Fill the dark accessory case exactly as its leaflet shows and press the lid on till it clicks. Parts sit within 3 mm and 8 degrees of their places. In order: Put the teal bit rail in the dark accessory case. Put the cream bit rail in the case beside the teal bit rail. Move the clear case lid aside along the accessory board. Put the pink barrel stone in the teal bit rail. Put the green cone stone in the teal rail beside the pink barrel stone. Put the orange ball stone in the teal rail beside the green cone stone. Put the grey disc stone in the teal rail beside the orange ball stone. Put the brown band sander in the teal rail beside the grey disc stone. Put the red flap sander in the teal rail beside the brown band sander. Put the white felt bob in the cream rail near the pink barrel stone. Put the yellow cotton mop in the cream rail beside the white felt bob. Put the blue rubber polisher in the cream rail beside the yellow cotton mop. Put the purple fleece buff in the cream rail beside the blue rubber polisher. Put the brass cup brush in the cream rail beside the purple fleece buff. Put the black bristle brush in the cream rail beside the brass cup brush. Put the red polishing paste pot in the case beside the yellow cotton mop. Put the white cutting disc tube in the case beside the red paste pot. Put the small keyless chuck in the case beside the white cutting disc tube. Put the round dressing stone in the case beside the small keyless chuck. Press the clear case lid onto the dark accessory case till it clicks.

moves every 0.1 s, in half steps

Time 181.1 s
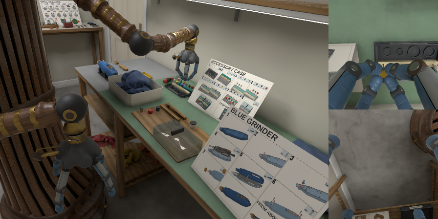C530 R443649386500600500533500594195t500390679i609500679m500609679r391500679e341596370 L544632592499600499402499519013t500517678i516501679m499485679r484500679e477562510

L512536564e518506556
L508540544
L504538523
L501530507
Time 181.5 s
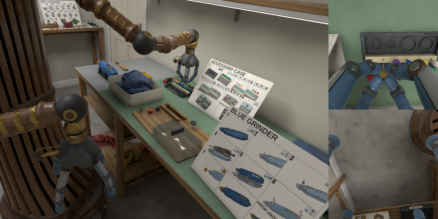C530 R443649386500600500533500594195t500390679i609500679m500609679r391500679e341596370 L546640601500600500402500519013t500517678i516501679m499485679r484500679e480564521

L499516501
L497504500
hold
hold
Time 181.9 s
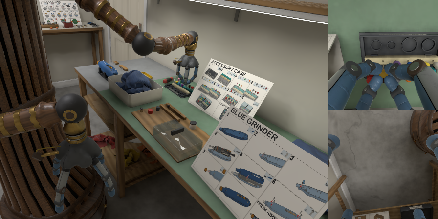C530 R443649386500600500533500594195t500390679i609500679m500609679r391500679e341596370 L546642601500600500402500519013t500517678i516501679m499485679r484500679e479565521

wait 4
Li488501494m501511494
hold
hold
L499502499
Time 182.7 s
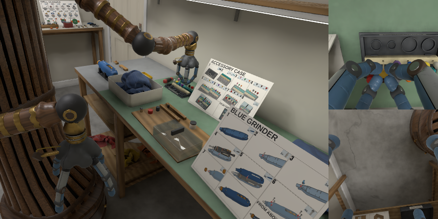C530 R443649386500600500533500594195t500390679i609500679m500609679r391500679e341596370 L546642601500600500402500519013t500517678i517501679m500485679r484500679e479565521

L497506497
L497508500
L497508500
L497508500
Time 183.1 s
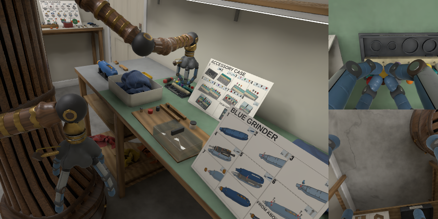C530 R443649386500600500533500594195t500390679i609500679m500609679r391500679e341596370 L546644600500600500402500519013t500517678i517501679m500485679r484500679e479566521

L499508501
L499508501
L499508501
L497508500
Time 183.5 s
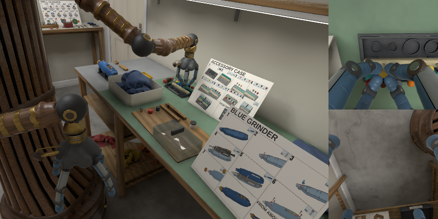C530 R443649386500600500533500594195t500390679i609500679m500609679r391500679e341596370 L546646600500600500402500519013t500517678i517501679m500485679r484500679e478567522

L497508500
L499508501
L499508501
L499506501
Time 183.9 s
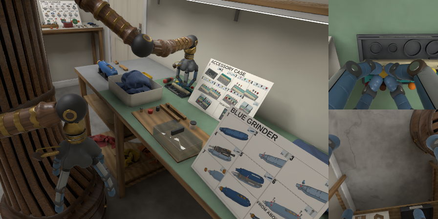C530 R443649386500600500533500594195t500390679i609500679m500609679r391500679e341596370 L546648600500600500402500519013t500517678i517501679m500485679r484500679e478568522

hold
hold
hold
Lt500496498i493500497m500506497r506500497
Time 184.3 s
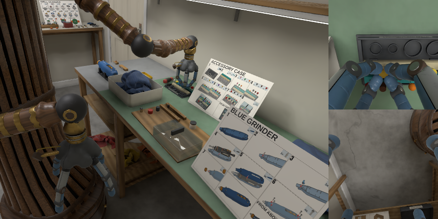C530 R443649386500600500533500594195t500390679i609500679m500609679r391500679e341596370 L546648600500600500402500519013t500517678i517501679m500485679r484500679e478568522

Lt500499500i499500500m500501500r501500500
Lt500501500i501500500m500499500r499500500
Lt500502500i502500500m500498500r498500500
Lt500502499i502500499m500498499r498500499
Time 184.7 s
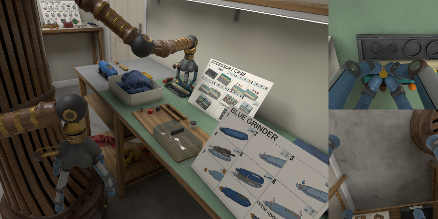C530 R443649386500600500533500594195t500390679i609500679m500609679r391500679e341596370 L546648600500600500402500519016t500519679i518501680m500483679r483500679e478568522

hold
hold
Li502500500m500497500r498500500
L497496500t500503500i504499500m500495500r496500500
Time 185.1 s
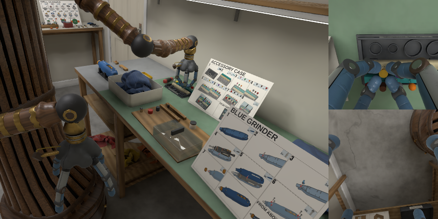C530 R443649386500600500533500594195t500390679i609500679m500609679r391500679e341596370 L546648600500600500402500519020t500520678i520501679m500481678r480500678e478568522

L497490500t500503501
L499478499e507486496
L497464497e509482492
L494452487t500498500i499500500m500501500e504484480
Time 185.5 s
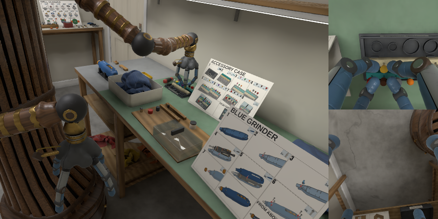C530 R443649386500600500533500594195t500390679i609500679m500609679r391500679e341596370 L546643600500600500402500519026t500523679i523500679m500477679r477500678e479566521

L485446468t500497498i495500498m500505498r504500498e496488463
L477446445t500498500i498500500m500501500r501500500e486492443
L467454425t500499500i499500500m500501500e473498428
L461464409t500497499i496500498m500504498r504500498e460500420
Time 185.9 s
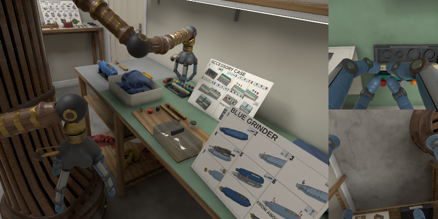C530 R443649386500600500533500594195t500390679i609500679m500609679r391500679e341596370 L541632586501600500402501519022t500521678i521500678m500479678r479500678e475564508

L458472403t500501500i501500500m500499500r499500500e453502418
L458478403499502501500t500498499i497500499m500503499r503500499e449504422
L460482402t500496498i494500497m500506497r506500497e446502425
L458488400t500493497i490500495m500509496r509500496e440502427
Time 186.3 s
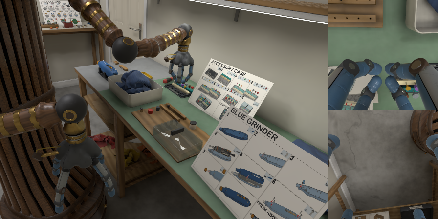C530 R443649386500600500533500594195t500390679i609500679m500609679r391500679e341596370 L532627564502600500402502520013t500517676i516500676m500484676r484500676e463565490

L458496400t500501502i502500502m500497502r497500502e436502432
L458504400500502503500t500504502i504500503m500495503r495500503e432504437
L458512400t500501500i500500501m500500501r500500501e431502441
L460520407t500501501i503500502m500498502r498500502
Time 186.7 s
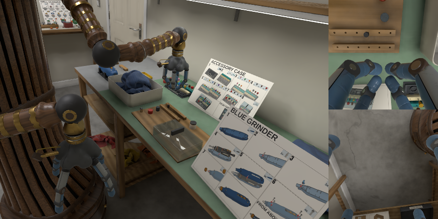C530 R443649386500600500533500594195t500390679i609500679m500609679r391500679e341596370 L523628542501600501402501521015t500518677i516500677m500483677r483500677e446566475

L465524419
L471532435
L480540451
L487542471e479506492
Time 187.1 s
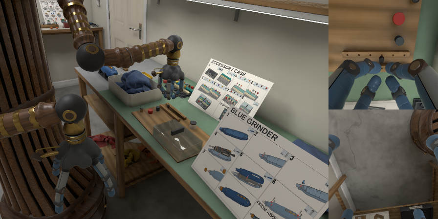C530 R443649386500600500533500594195t500390679i609500679m500609679r391500679e341596370 L517636529501600501402500521018t500519679i519500679m500481679r480500679e433569468

L492536488e492504500
L496524498
L499512501
hold
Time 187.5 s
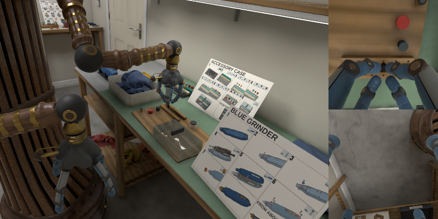C530 R443649386500600500533500594195t500390679i609500679m500609679r391500679e341596370 L517641527500600500402500521018t500519679i519500679m500481679r480500679e431570468

hold
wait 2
L498498504
L500498506
hold
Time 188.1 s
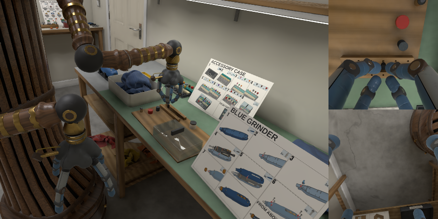C530 R443649386500600500533500594195t500390679i609500679m500609679r391500679e341596370 L517641528500600500402500521018t500519679i519500679m500481679r480500679e431570468

hold
hold
L497512503
L497522503
L499526501
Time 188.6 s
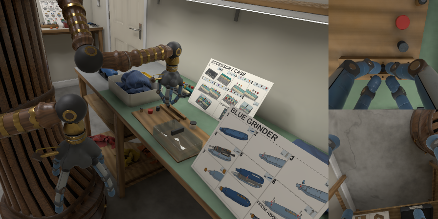C530 R443649386500600500533500594195t500390679i609500679m500609679r391500679e341596370 L516643528500600500402500521018t500519679i519500679m500481679r480500679e431571469

L500524503
L500520503
L499516501
hold
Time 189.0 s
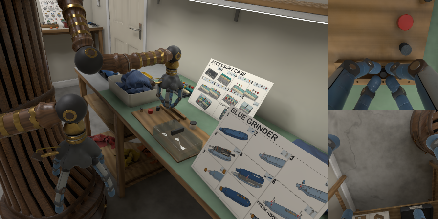C530 R443649386500600500533500594195t500390679i609500679m500609679r391500679e341596370 L517648528500600500402500521018t500519679i519500679m500481679r480500679e430573470

L497502503
Lt500497500i497500500m500503500r503500500
Lt500495500i495500500m500505500r505500500
L500498503t500495500i494500500m500505500r505500500
